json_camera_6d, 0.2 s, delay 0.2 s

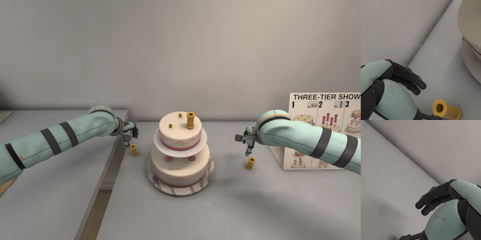R 238 97 591, -2 78 63, 21 -61 77, 44, tips 13 11 105, 18 68 105, 3 67 105. L -196 84 667, 0 78 63, -26 60 -75, 44, tips 13 -11 105, 17 -67 106, 4 -68 105. Base. Head 0 25. Camera 566, 0 -78 -63
{"right": {"position": [0.238, 0.097, 0.591], "rotation": [-0.978, -0.143, 0.149, 0.206, -0.609, 0.766], "gripper": 0.044, "thumb": [0.013, 0.011, 0.105], "index": [0.018, 0.068, 0.105], "middle": [0.003, 0.067, 0.105]}, "left": {"position": [-0.196, 0.084, 0.667], "rotation": [0.967, 0.159, -0.202, -0.257, 0.605, -0.754], "gripper": 0.044, "thumb": [0.013, -0.011, 0.105], "index": [0.017, -0.067, 0.106], "middle": [0.004, -0.068, 0.105]}, "base": [0.000, 0.000, 0.000], "head": [0.002, 0.437]}

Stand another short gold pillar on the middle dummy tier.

{"right": {"position": [0.278, 0.125, 0.615], "rotation": [-0.968, -0.161, 0.192, 0.250, -0.604, 0.757], "gripper": 0.044, "thumb": [0.013, 0.011, 0.105], "index": [0.018, 0.067, 0.105], "middle": [0.003, 0.067, 0.105]}, "left": {"position": [-0.196, 0.084, 0.667], "rotation": [0.967, 0.159, -0.201, -0.257, 0.605, -0.754], "gripper": 0.044, "thumb": [0.013, -0.011, 0.105], "index": [0.017, -0.067, 0.106], "middle": [0.004, -0.068, 0.105]}, "base": [0.000, 0.000, 0.000], "head": [0.002, 0.437]}
